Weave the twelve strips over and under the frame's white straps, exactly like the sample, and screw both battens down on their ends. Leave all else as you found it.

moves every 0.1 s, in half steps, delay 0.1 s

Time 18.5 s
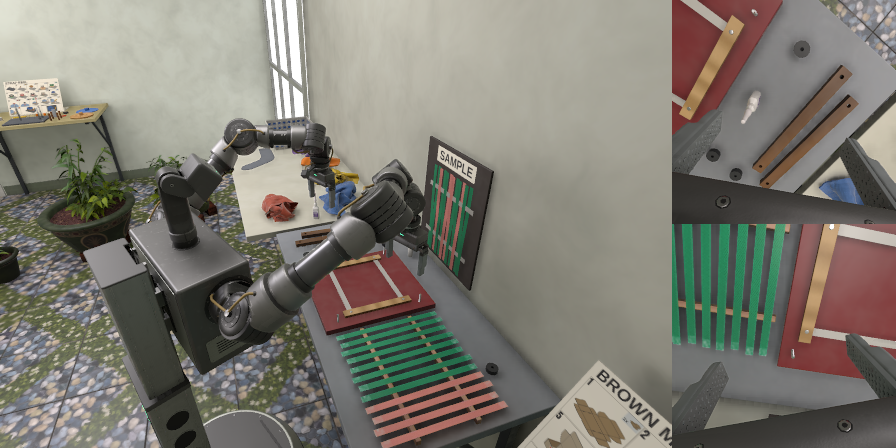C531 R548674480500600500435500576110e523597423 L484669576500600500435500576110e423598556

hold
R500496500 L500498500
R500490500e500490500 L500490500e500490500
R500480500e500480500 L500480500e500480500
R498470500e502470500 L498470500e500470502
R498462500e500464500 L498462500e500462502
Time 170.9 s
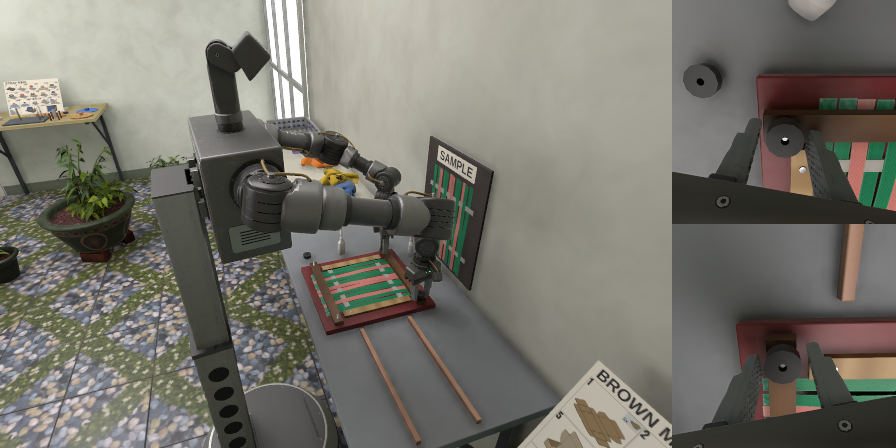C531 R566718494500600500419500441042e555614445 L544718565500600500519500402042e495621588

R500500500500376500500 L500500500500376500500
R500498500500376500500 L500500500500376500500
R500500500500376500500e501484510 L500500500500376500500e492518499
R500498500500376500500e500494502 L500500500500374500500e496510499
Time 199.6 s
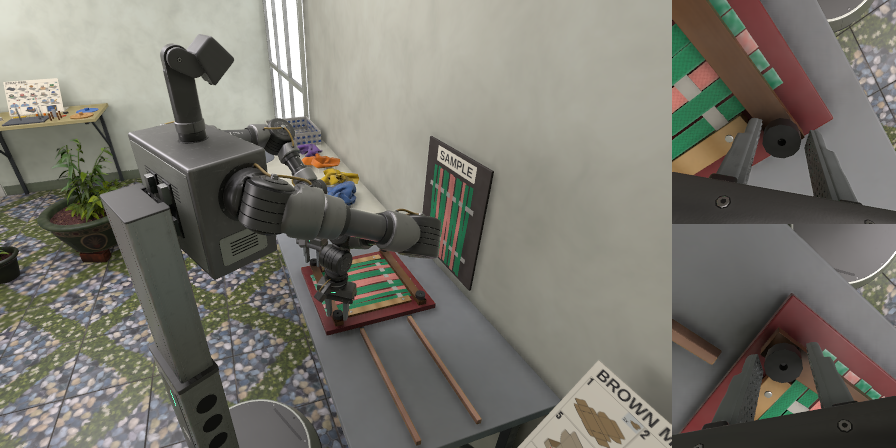C531 R498717473500600500405500532042e549629447 L475717543500600500412500547041e448606579

R500500500500382500500 L500500500500382500500
R500498502500376500500 L500500500500376500500
R500500500500376498500 L498502500500376500500
R498500500500374498500e498492512 L498500500500374500500
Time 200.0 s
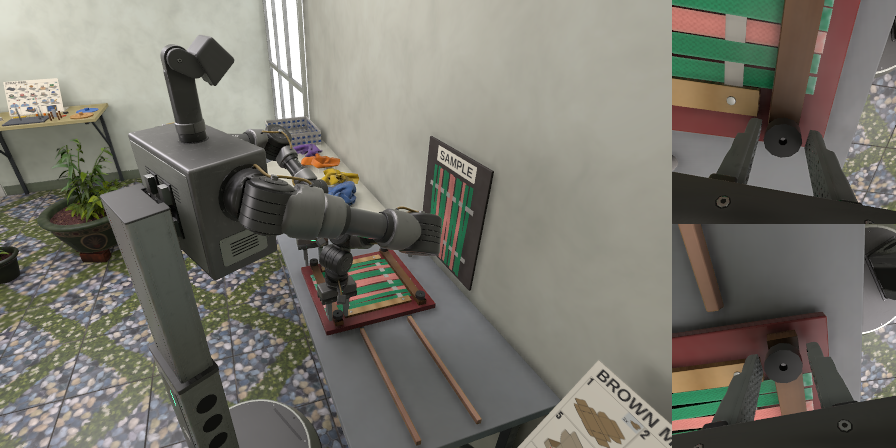C531 R498717472500600500412500452042e550627447 L476717543500600500406500467041e445612581

R498500498500376498500 L500500500500376500500
R500500500500376500500 L500500500500376500500
R500500500498376500500 L500502502502376500500
R500500500498376500500e501492510 L500500500502376500500
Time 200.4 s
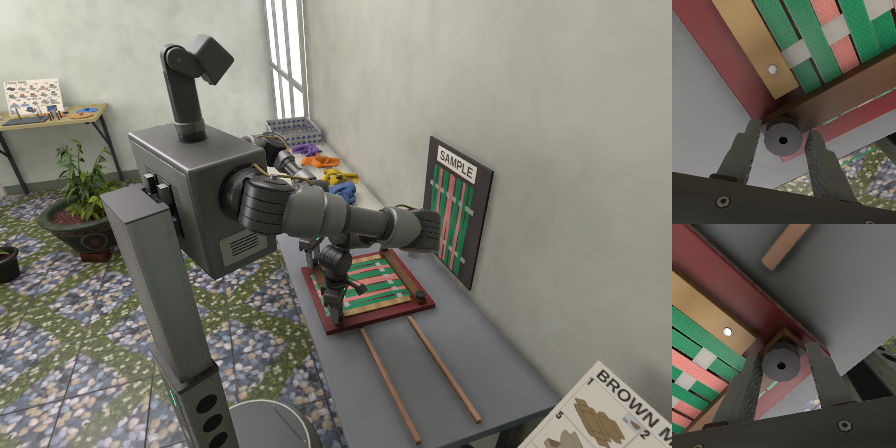C531 R498718472500600500481500402042e550626449 L475717543500600500466500406041e441619583

R500500500500374500500 L500500500500376500500e490520501
R500500500500376500500 L500500500500376500500e496506501
R500500500500376500500 L500500500500376500500e498504500
R500500500500374500500 L500500500500376500500e502498498
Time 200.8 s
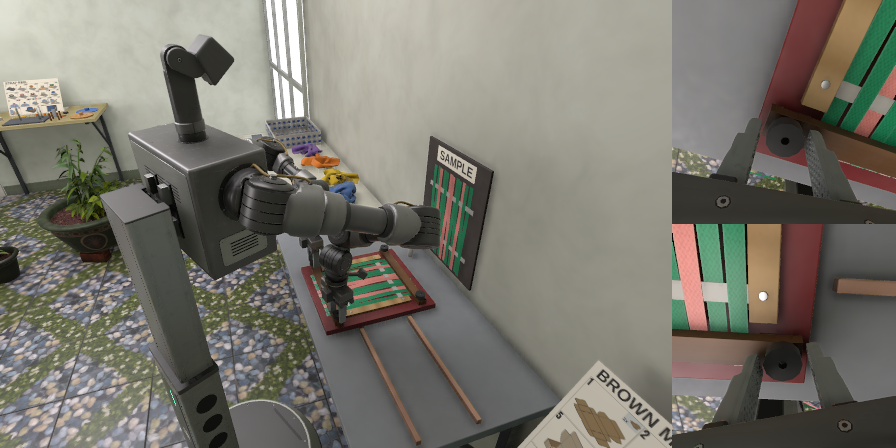C531 R498717472500600500565500424042e550624450 L476717543500600500552500414041e438623583

R500500500500376500500 L500500500500376500500e500500500
R500500500500378500500 L500500500500376500500e502498498
R500500500500376500500 L498500500500374500500e498504500
R500500500500376500500 L500500500500376500500e502498498
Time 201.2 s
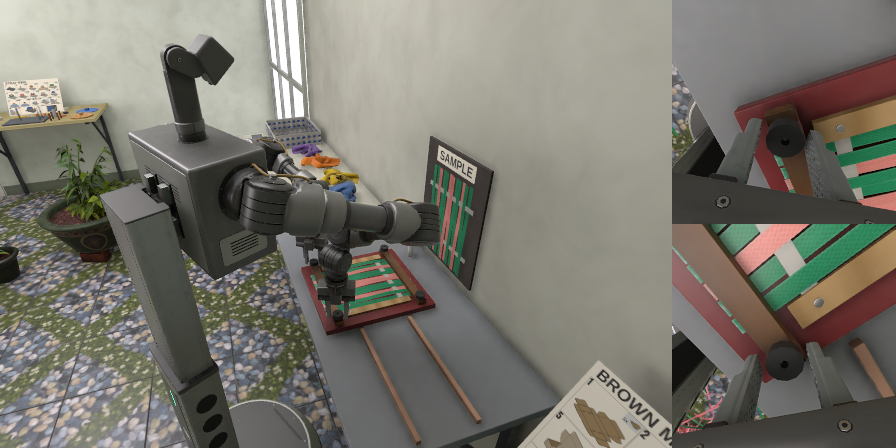C531 R498718472500600500600500502042e550623452 L476717543500600500599500486041e438623583

R500500500500376500500 L500500500500376500500e500504498
R500500500500374500500 L500500500500376500500e504496499
R500500500500374500500 L498500500500376500500
R500500500500376500500 L500498500500376500500e502498500
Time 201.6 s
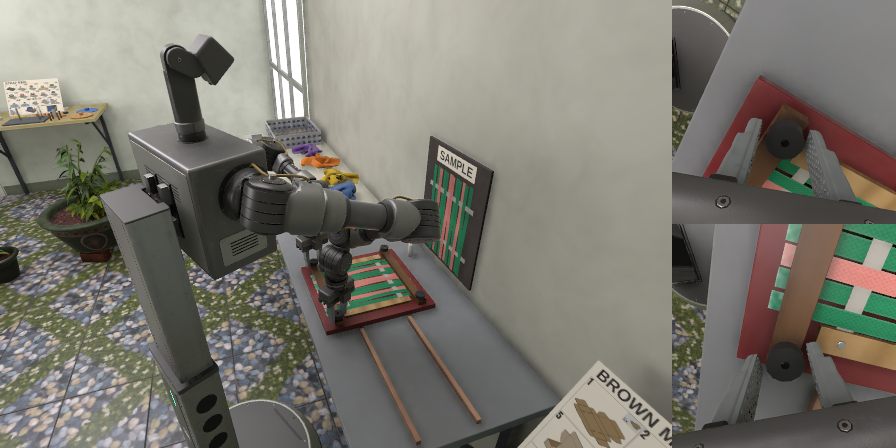C531 R498718472500600500561500579042e550622453 L476717543500600500574500568041e438623583

R500500500500376500500 L500500500500376500500e500500500
R498500500500376500500 L502500500500376500500e504494499
R498500500500376500500 L498502500500376500500
R500500500500384500500e499488510 L500500500500384500500e492516501
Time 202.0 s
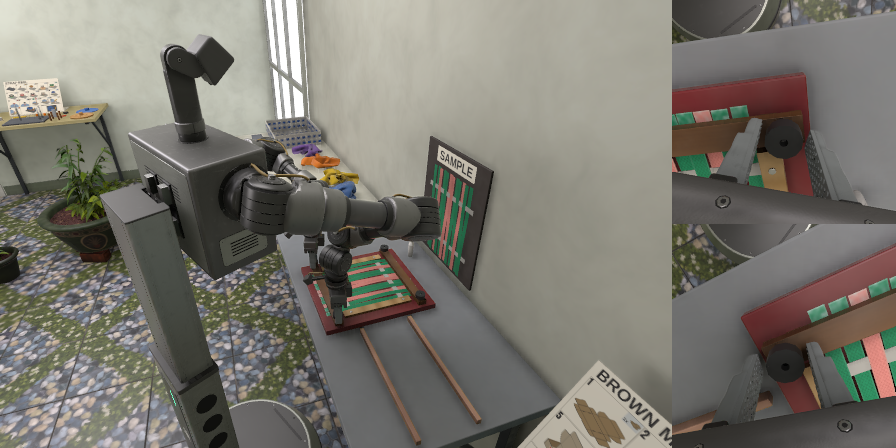C531 R498718472500600500467500594042e550620454 L476717543500600501483500599041e438624583

R500498500500426500500 L498500500498426500500
R500498500500470500500 L500500502500470500500
hold
L500500498500500500500
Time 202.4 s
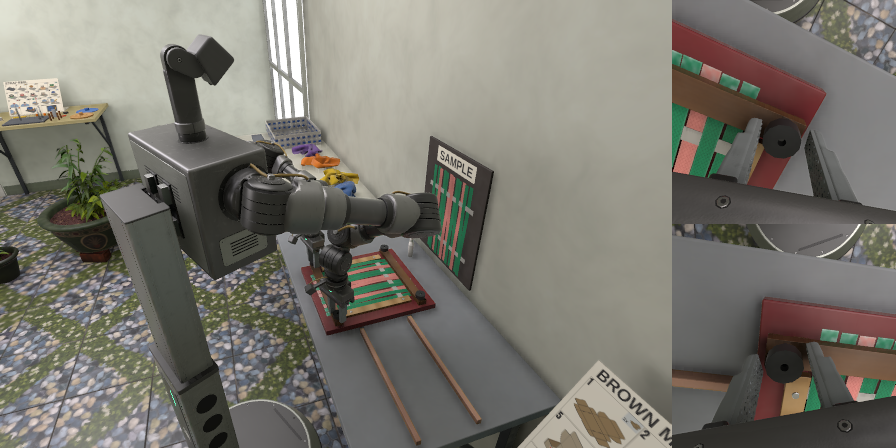C531 R498717472500600500437500578042e550619455 L476717543500600500451500587041e437626583

hold
hold
R500500502500502500480 L500500502500500500480
hold
L500498500
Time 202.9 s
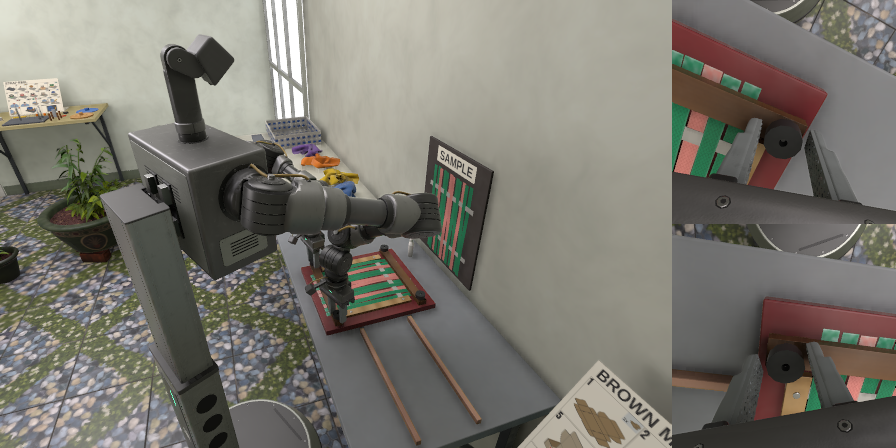C531 R498718472500600500438500579035e550619455 L476717543500600500451500587041e437626583

R500500498
hold
hold
R500500498500526500500 L498498502500528500500
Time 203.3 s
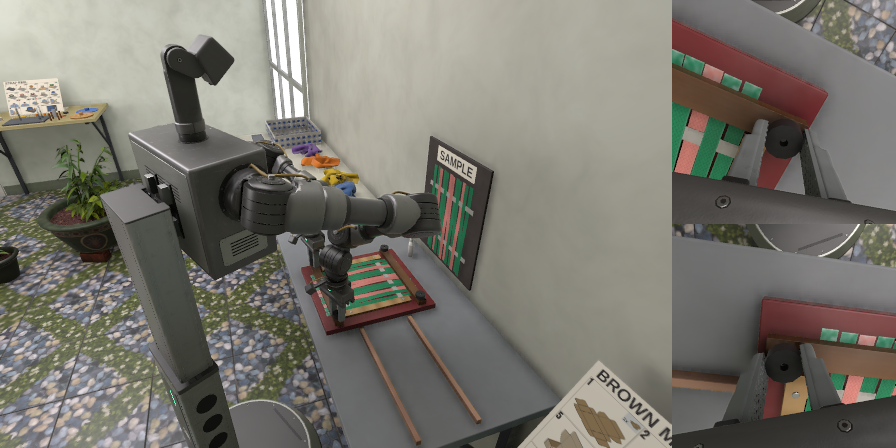C531 R498718472500600500438500579030e550619456 L476717543500600500451500587031e437626583

R500500498500572500500 L498498502500574500500
R500500498500610500500 L498498502500610500500e514472500
R500500498500622500500 L498498502500622500500
R500500498500624500500 L498498502500624500500
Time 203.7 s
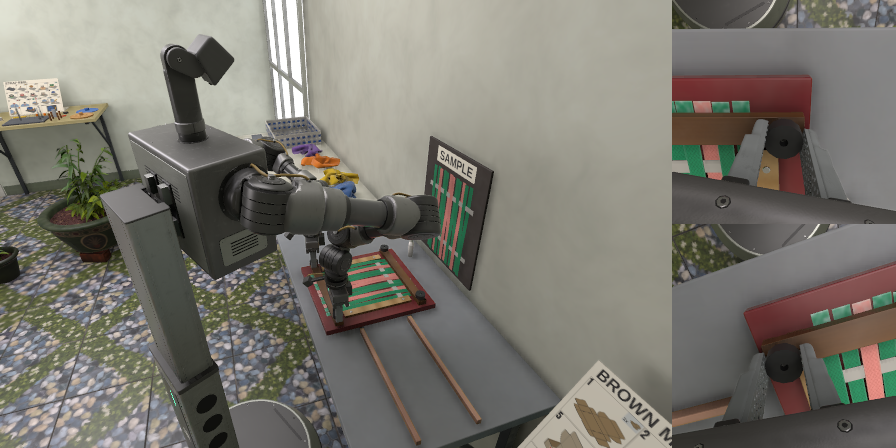C531 R498718473500600500488500599030e550620455 L476718543500600500504500600031e438623583

R500500498500626500500e501506492 L498498500500626500500e521468497
R500500498500626500500 L498498500500624500500
R501500496500626500500 L498498500500626500500
R501500496502626500500e501506490 L498498500500624500500e519468493
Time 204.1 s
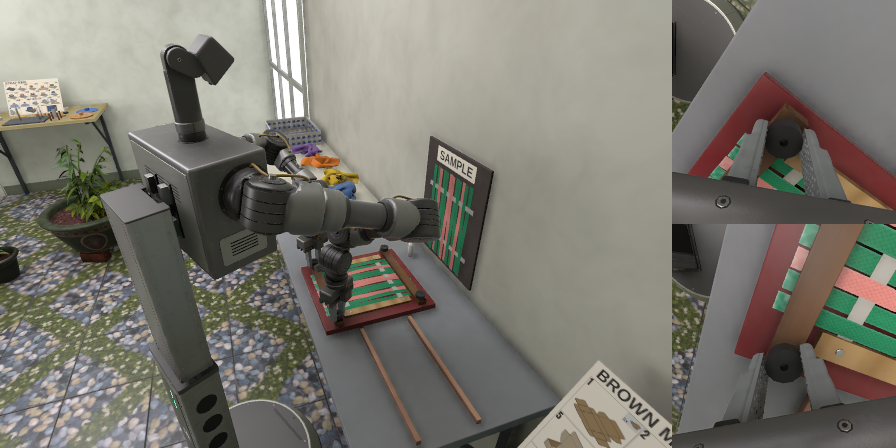C531 R498718473500600500569500572030e550621454 L476718543500600500579500561031e442617583

R499500496502626500500 L498498500500624500500
R499500496502626500500 L498498500500626500500
R499500496502626500500 L498498500500626500500
R499500496502626500500e501506492 L498498500500624500500e505488495
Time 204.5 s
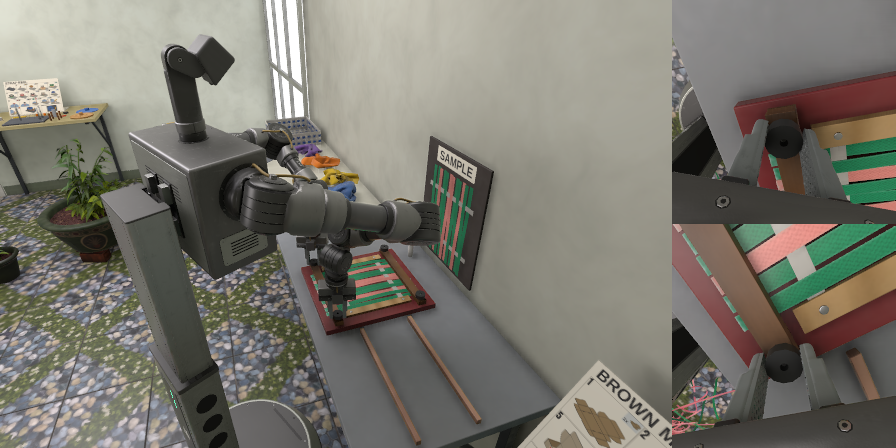C531 R498718473500600500600500493030e550623452 L476718543500600500597500477031e445611581

R499500496500626500500 L498500500500624500500e498502502
R499500496500626500500 L498500500500624500500e495506503
R497500495500626500500 L498500500500624500500e500500500
R497500495500626500500 L498500500500624500500e498502502
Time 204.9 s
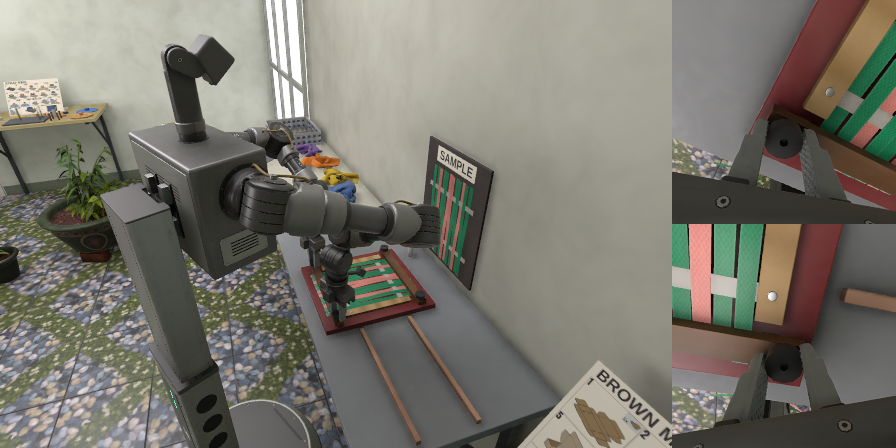C531 R498718473500600500557500418030e550624451 L476718543500600500544500410031e446610580

R497500495500626500500 L498500500500624500500
R496500497500626500500 L498500502500624500500e500500500
R496500497502626500500 L498500502500624500500e495500505
R496500497502624500500 L498500502500624500500e495500505
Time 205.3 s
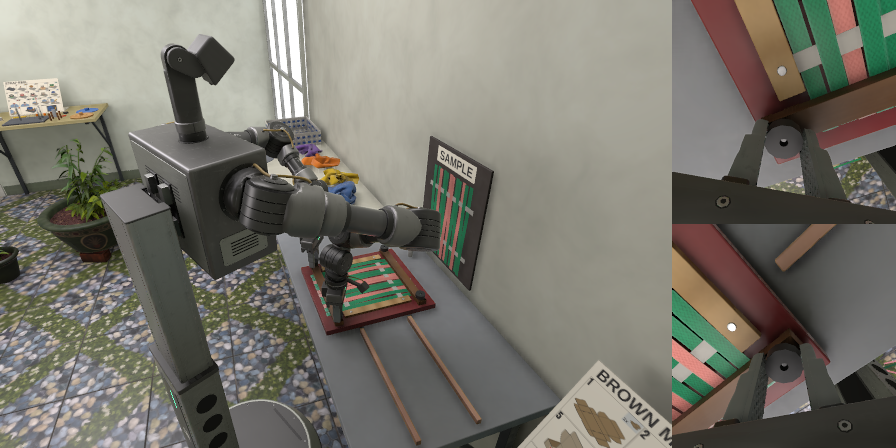C531 R498718473500600500473500404030e550626450 L476718543500600500459500409031e447609580

R496500497502626500500 L498500502500626500500e498502502
R496500497502626500500 L498500502500624500500e500500500
R498500498502628500500 L498500502500624500500e500500500
R498500500502628500500 L498500502500624500500
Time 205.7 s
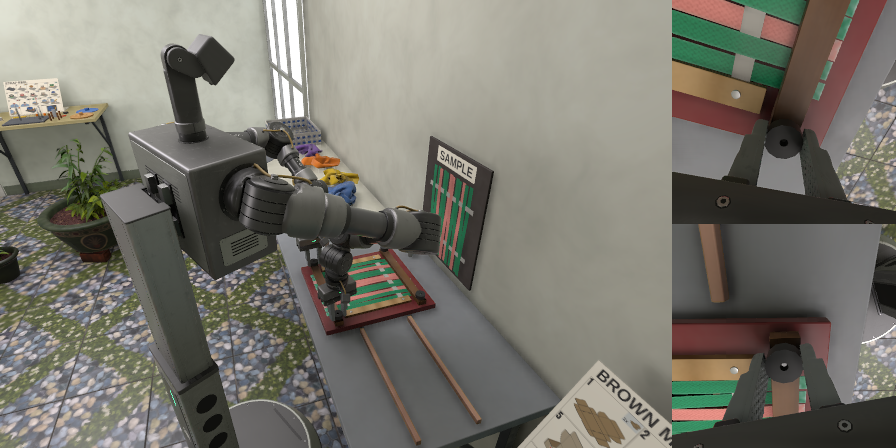C531 R498718472500600500408500460030e549627448 L476718543500600500403500474031e446610580

R498500500502624500500 L498500502500624500500
R498500500502598500511 L498500502500598500511
R498500500500552498500 L498500502500552500500
hold
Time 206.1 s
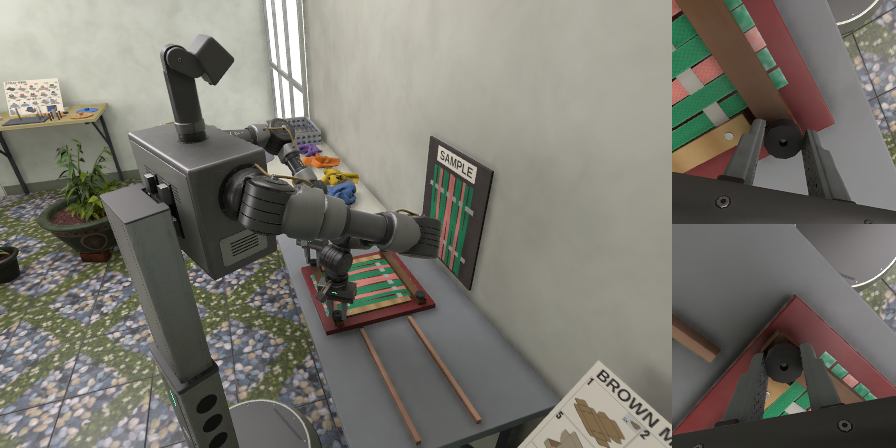C531 R498718472500600500406500535031e549629447 L476718543500600500412500547041e449606579

R498500500
R500500500502472500500e502494500 L500498498500472500500
R500500498502426500500 L500498498500426500500
R500500500500390500500 L500500500500390500500
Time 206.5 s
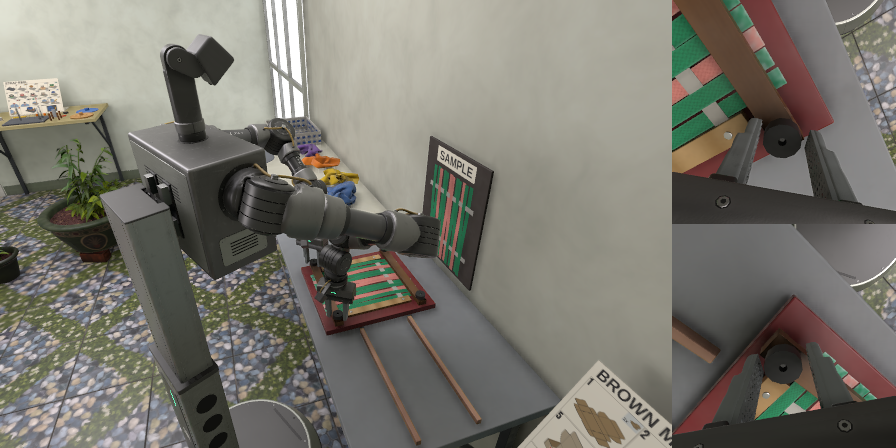C531 R498718472500600500401500515041e549628447 L476718543500600500404500528042e448607579

R500500500500378500500 L500500500500378500500
R500500502500376500500e501490508 L500500502500376500500
R500500500500374500500 L500500500500374500500
R500500500500374500500 L500500500500374500500
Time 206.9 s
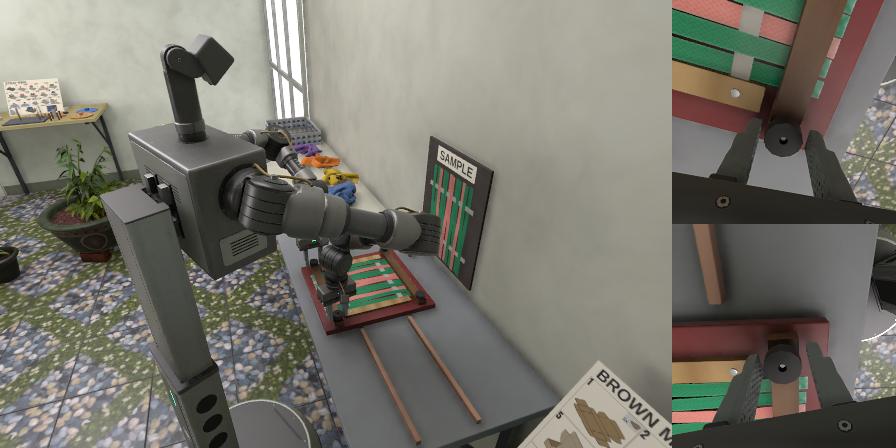C531 R498718472500600500418500442041e550627448 L476718543500600500411500453042e445612581

R500500500500376500500 L500500500500376500500
R500500500500376498500 L500500500500376500500
R500498500500376498500e501490510 L500500500500376500500
R500498500500374500500 L498502500500376500500
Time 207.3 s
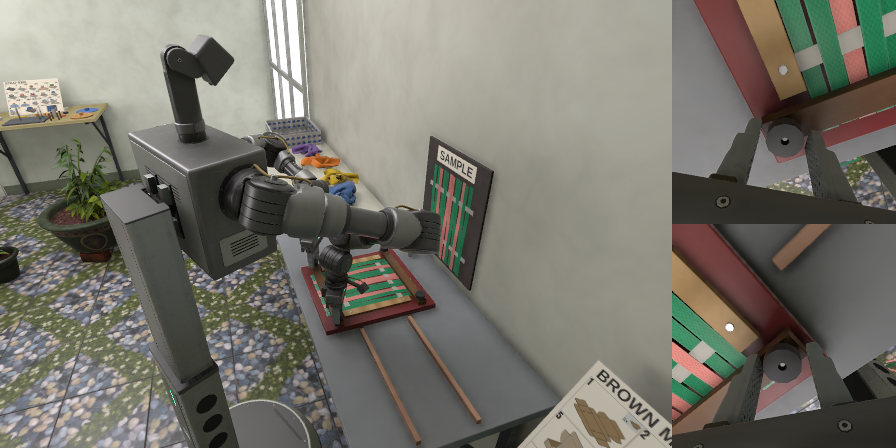C531 R498718472500600500493500400041e550626449 L476718543500600500480500402042e440619583

R500500500498374500500 L498502500502376500500e490522499
R498500500500376500500 L500500500502376500500e498508498
R500500500500378500500 L502498498500376500500e500500500
R500500498500376500500 L500500500500376500500e500498500
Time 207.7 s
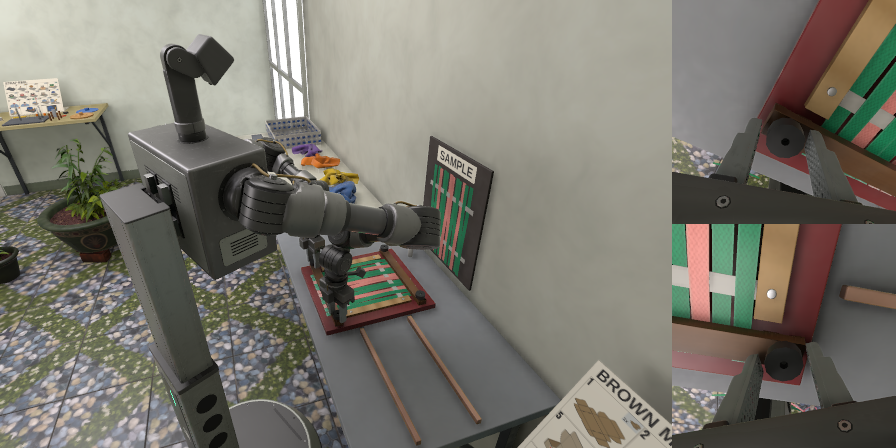C531 R498718472500600500573500431041e550625450 L476718543500600500563500422042e438624583

R500500500500374500500 L498500500500374500500e500500500
R500500502500374500500 L500500500500374500500e502498500
R500500500500376500500 L500500500500376500500e500500500
R500500500500376500500 L500498500500376500500e500500500
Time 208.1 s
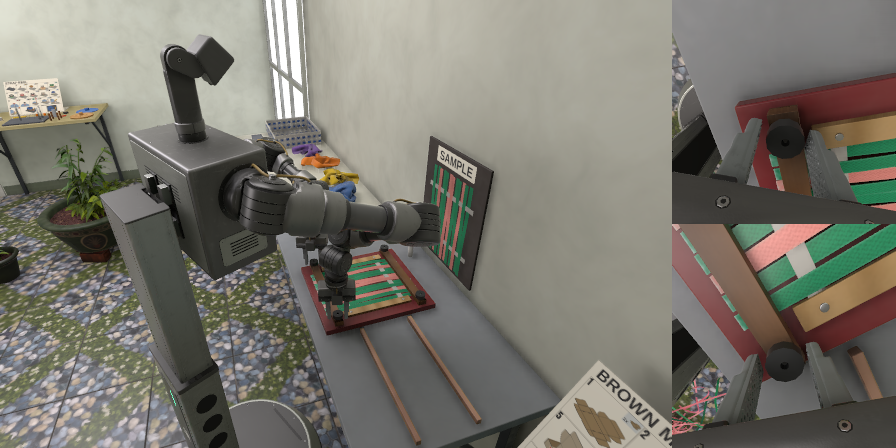C531 R498718472500600500599500513041e550623452 L476718543500600500600500500042e438624583

R500500500500376500500 L500500500500376500500e500500500
R500500500500376500500 L500500500500376500500e500500500
R500498500500374500500 L500500500500374500500e502494500
R500498500500374500500 L498500500500374500500e500500500
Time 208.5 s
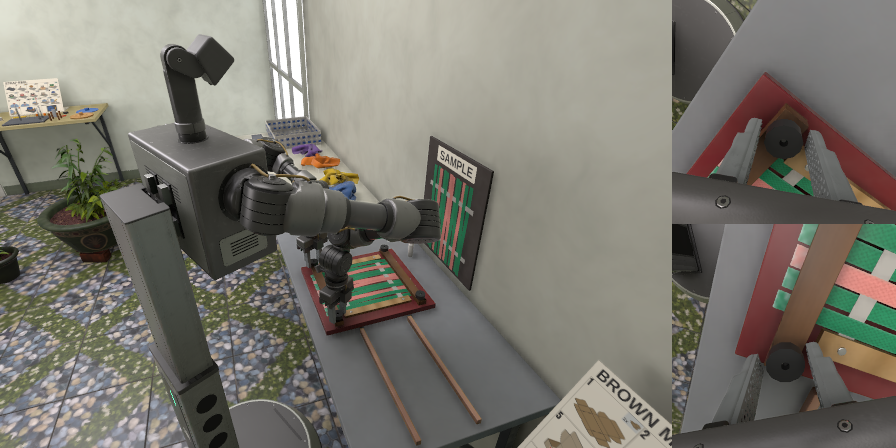C531 R498718472500600500543500590041e550621454 L476718543500600500554500584042e438623583

R498500500500376500500 L500500500500376500500e502498500
R498500500500374500500 L500500500500376500500e498504500
R500500500500374500500 L500498500500374500500
R500500500500402500500 L498500500500400500500
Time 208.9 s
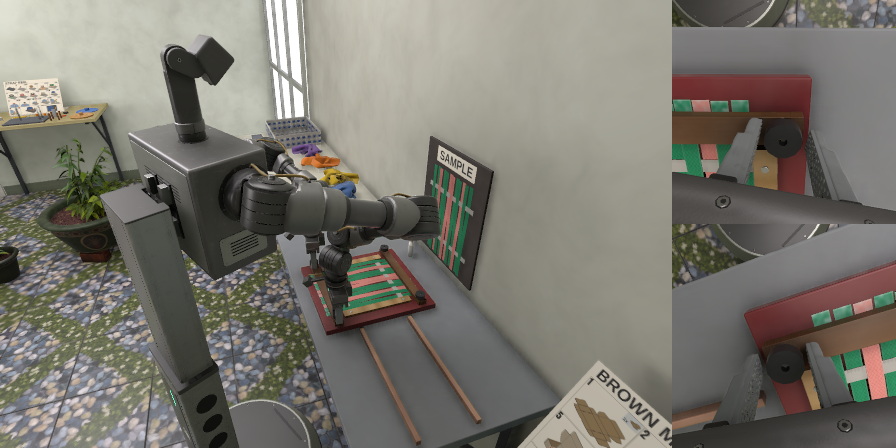C531 R498718472500600500467500594041e550620455 L476718543500600500480500598042e438623583

R500500500500450500500 L498500500500450500500e496506501
L500500500
hold
hold
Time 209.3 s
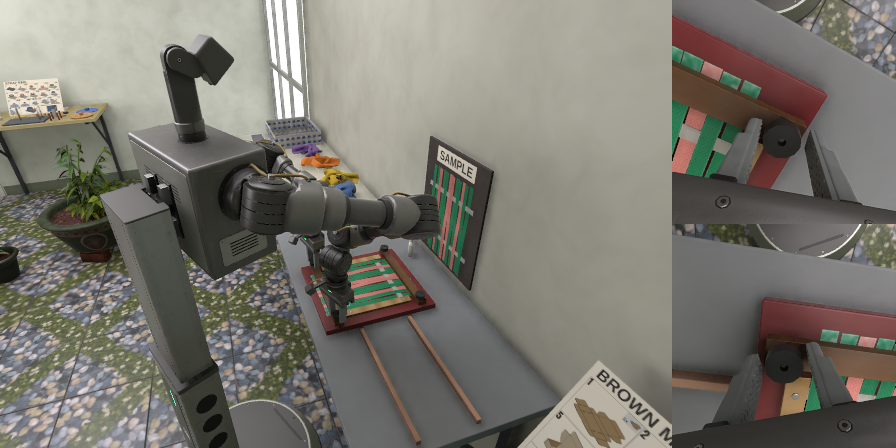C531 R498718472500600500438500578041e550620455 L476718543500600500449500586042e437625583

R500500498500502500480 L500500500500500500480
hold
hold
hold
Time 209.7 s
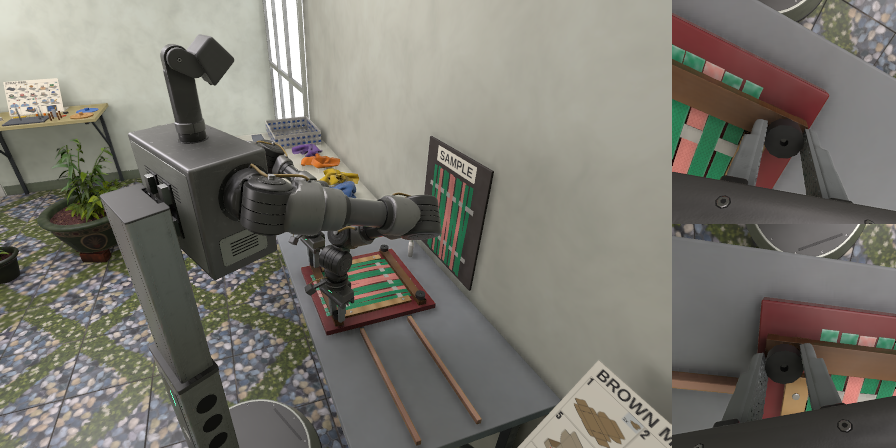C531 R498718472500600500438500579030e550620455 L476718543500600500449500586031e437626583

hold
hold
R500500498500526500500 L498500502500526500500
R500500498500574500500e500498502 L498500502500574500500
R500500498500610500500 L498500502500610500500
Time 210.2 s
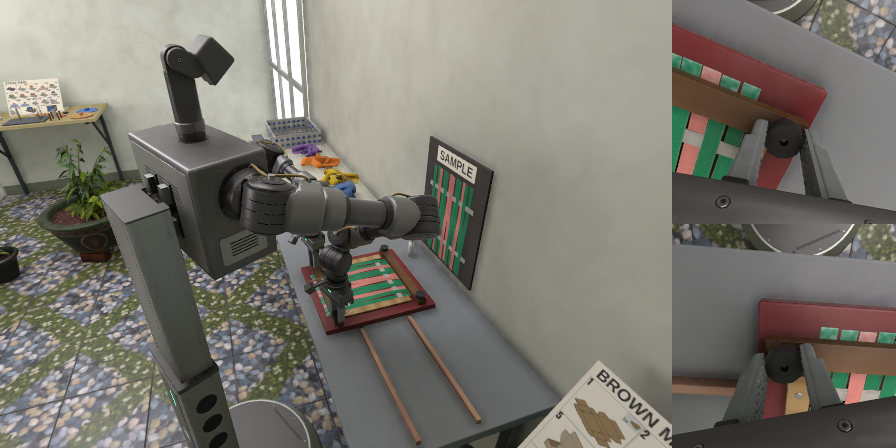C531 R498718472500600500449500586030e550620455 L476718543500600500460500592031e437625583

R500500498500624500500 L498500502500622500500
R500500498500626500500 L498500502500626500500e516468498
R500500498500626500500 L498500502500626500500
R501500496500628500500 L498500500500628500500
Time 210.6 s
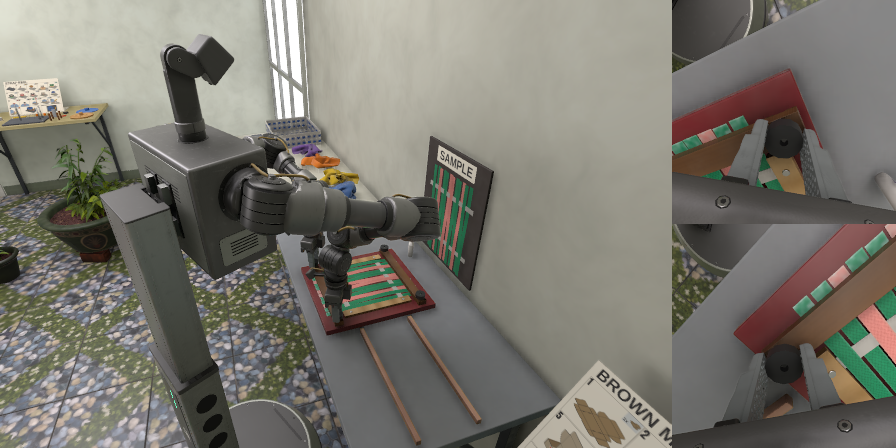C531 R498718473500600500542500591030e550621454 L476718543500600500553500585031e441618583

R501500496500628500500e502506488 L498500500500628500500e521468497
R501500496500628500500 L498500500500626500500
R501500496502628500500 L498500500500626500500
R499500496502628500500e502506488 L498500500500626500500e521468493
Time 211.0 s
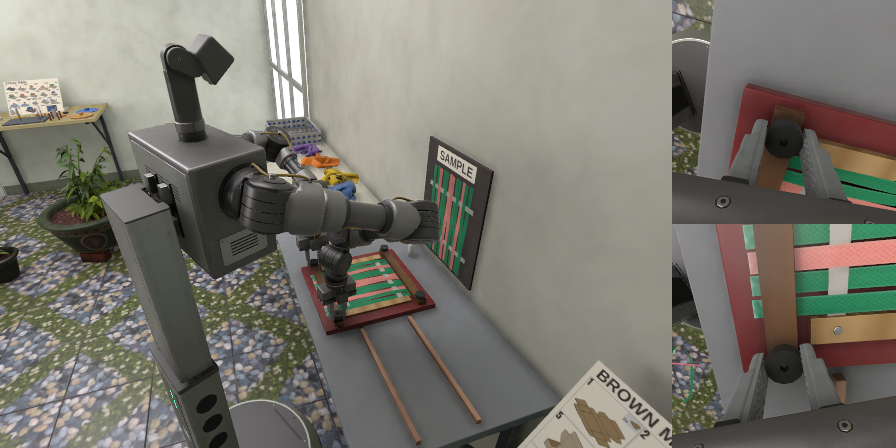C531 R498718473500600500594500534030e550622453 L476718543500600500597500523031e444614582

R499500496502628500500 L498500500500626500500e513482492
R499500496502628500500 L498500500500624500500e507494495
R499500496502626500500 L498500500500624500500e500500500
R497500495502626500500 L498500500500624500500e500500500
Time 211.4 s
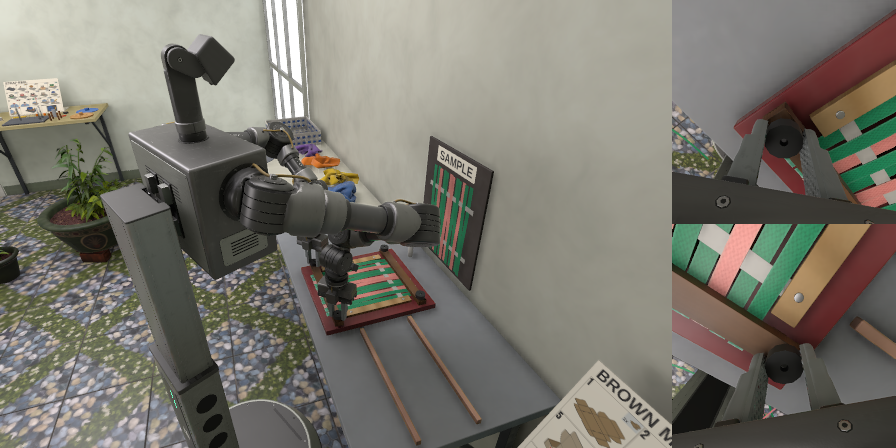C531 R498718473500600500585500448030e550624452 L476718543500600500579500439031e446610580

R497500495502626500500 L498500500500624500500e502498498
R497500495502628500500 L498500500500626500500e498502502
R497500495502628500500 L498500502500626500500e498504502
R496500497502628500500 L498500502500624500500e498502502
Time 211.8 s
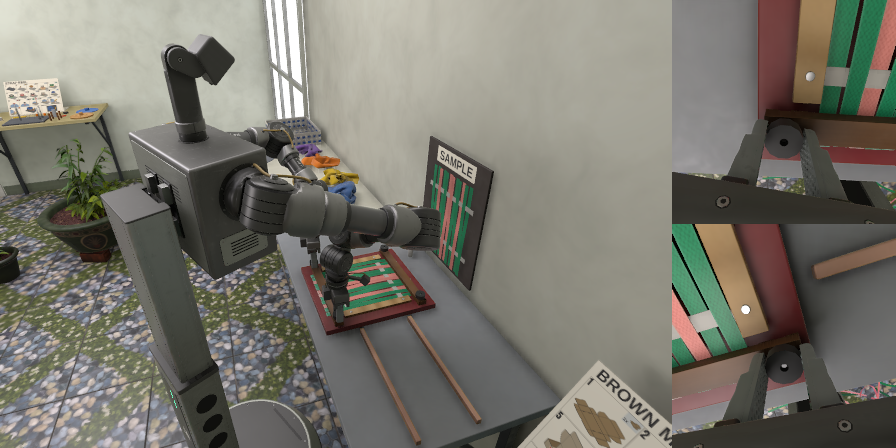C531 R498718473500600500513500401030e550625450 L476718543500600500503500400031e447609580

R496500497502626500500 L498500502500624500500e498502502
R496500497502626500500 L498500502500624500500e500498500
R496500497502628500500 L498500502500624500500e498502502
R496500499502628500500 L498500502500624500500e500496502
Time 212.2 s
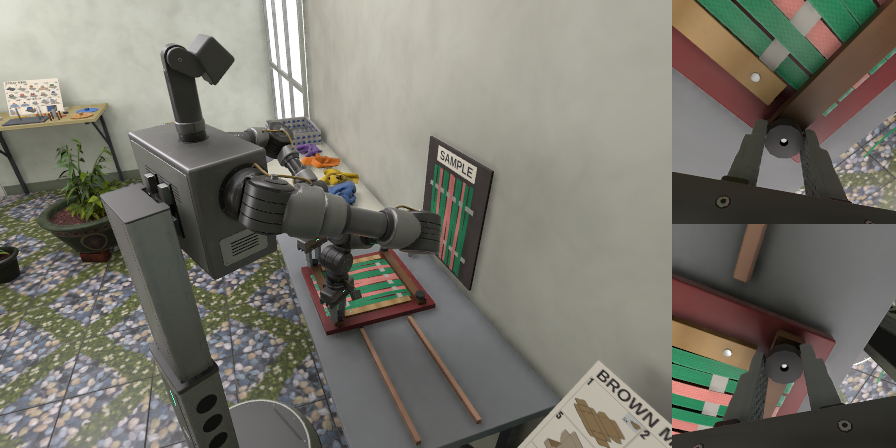C531 R498718472500600500431500428030e550627448 L476718543500600500424500435031e446610580

R496500499500626500500 L498500502500624500500e500502500
R498500500500626500500 L498500502500624500500
R498500500500626498500e498506500 L498500502500626500500
R498500500500600498511e501496506 L498500502500600500511
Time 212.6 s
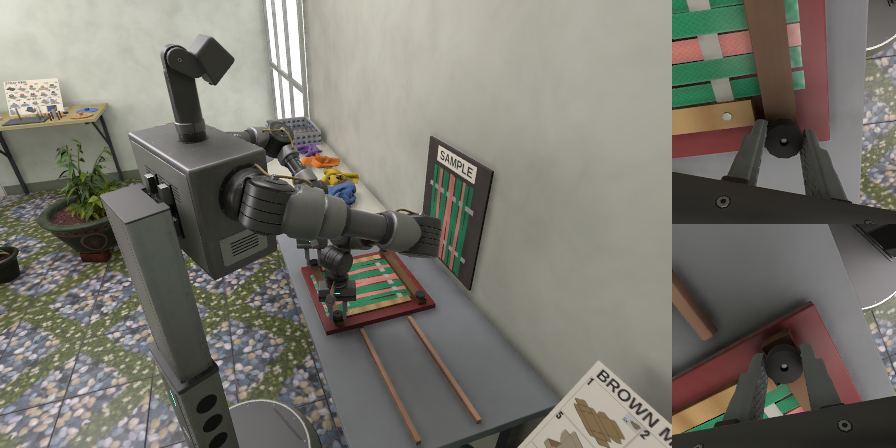C531 R498718472500600500400500509030e549628447 L476718543500600500401500517031e447609580

R498500500500552498500 L498500502500552500500
hold
hold
hold
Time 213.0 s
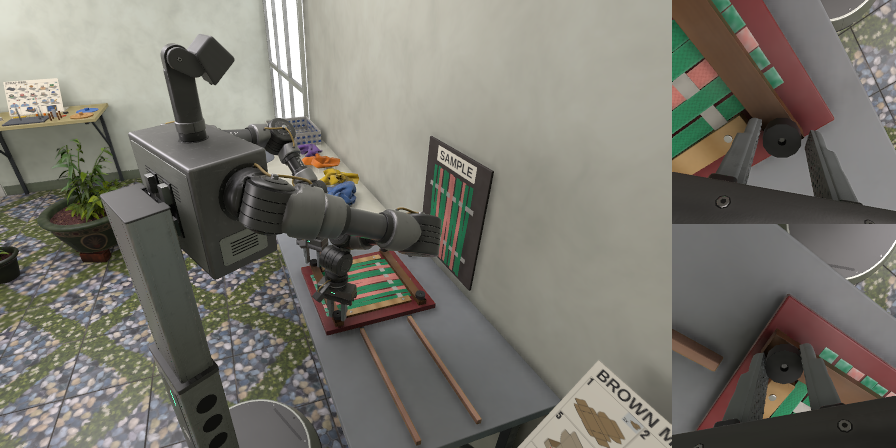C531 R498718472500600500409500542041e549628447 L475718543500600500413500549042e449606578

R500500500
R502500500500476500500 L500500498500476500500
R502500500500434500500 L500500500500432500500
R500500500500400500500e503490507 L500500500500396500500
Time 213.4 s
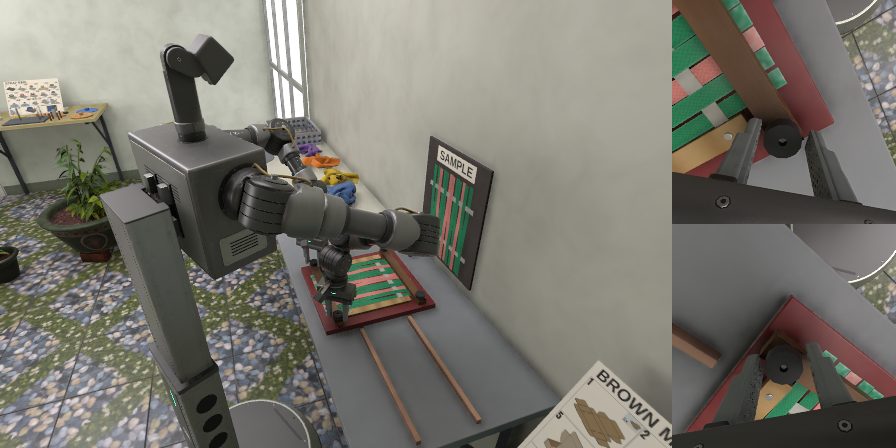C531 R498718472500600500405500531041e549628448 L476718543500600500407500538042e449606579

R498500500500388500500 L500500500500384500500
R500500500500386500500 L500500500500384500500
R500500500500388500500 L500500500500384500500
R500500500500388500500e501490510 L500500500500384500500
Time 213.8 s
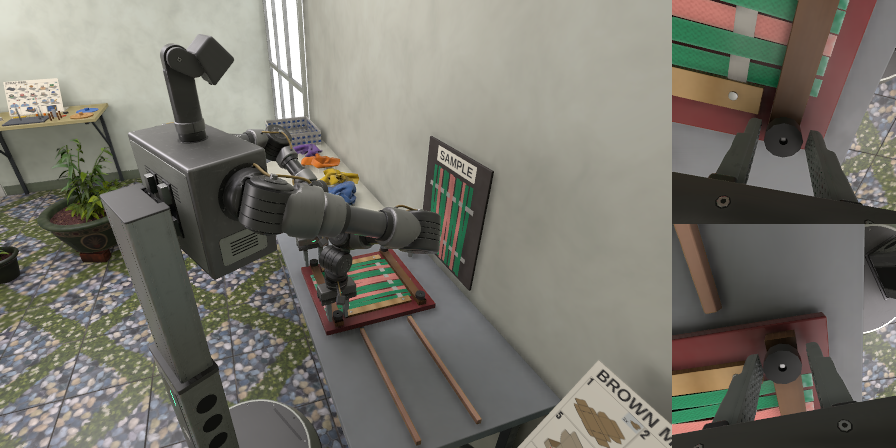C531 R498718472500600500411500454041e550627448 L476718543500600500409500459042e445612581

R500500500500386500500 L500500500500382500500
R500498500500386498500 L500500500500382500500
R500498500500386498500 L500500500500384500500
R498500500500388500500 L498500500502384500500
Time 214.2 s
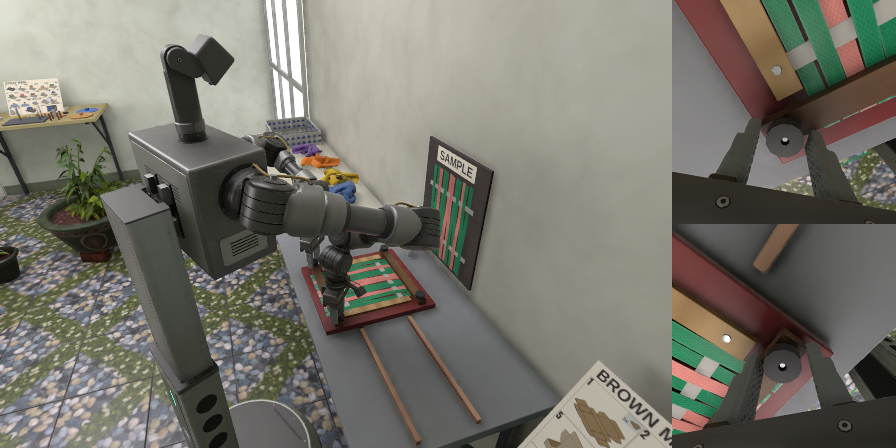C531 R498718472500600500471500404041e550625450 L476718543500600500470499405042e441619583

R500500500500386500500e501490506 L498500498502382500500
R500500498500388500500 L500500498500384500500e492514501
R500500500500386500500 L500502500500384500500e500500500
R500500500500410500481 L502500502500408500480
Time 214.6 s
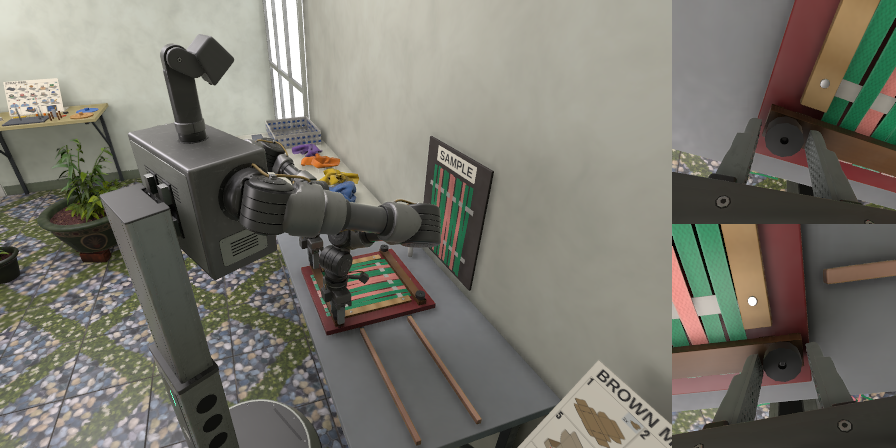C531 R498718472500600500549500413041e550623451 L475718543500600500550500413042e438624583

R500500502500454500500 L500500500500452500500
hold
hold
hold
